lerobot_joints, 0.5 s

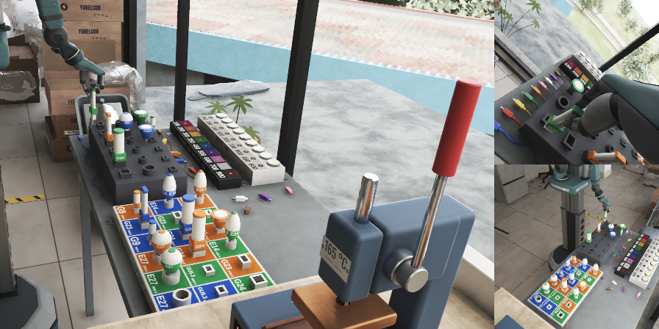R joints -95 40 130 -27 0, 7 459 213, 0 0 -100, -8 100 0, 0, tips 15 36 124, 17 55 125, 6 44 67. Torso joints 937. Base. Camera 1756 204 787, -81 41 -42, 41 91 10
{"j1.pos": -94.7, "j2.pos": 40.2, "j3.pos": 129.5, "j4.pos": -26.9, "j5.pos": -0.2, "grip.pos": 0, "thumb_x.pos": 15.4, "thumb_y.pos": 35.6, "thumb_z.pos": 124.1, "index_x.pos": 16.7, "index_y.pos": 55.0, "index_z.pos": 124.9, "middle_x.pos": 6.4, "middle_y.pos": 43.7, "middle_z.pos": 67.0, "t1.pos": 936.6, "forward.pos": 0.0, "left.pos": 0.0, "turn_left.pos": 0.0}

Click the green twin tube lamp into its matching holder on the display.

{"j1.pos": -91.5, "j2.pos": 34.6, "j3.pos": 121.2, "j4.pos": -12.6, "j5.pos": -0.3, "grip.pos": 0, "thumb_x.pos": 15.4, "thumb_y.pos": 41.8, "thumb_z.pos": 122.0, "index_x.pos": 17.7, "index_y.pos": 49.8, "index_z.pos": 123.8, "middle_x.pos": 6.5, "middle_y.pos": 44.8, "middle_z.pos": 64.0, "t1.pos": 936.6, "forward.pos": -0.1, "left.pos": 0.0, "turn_left.pos": 0.0}
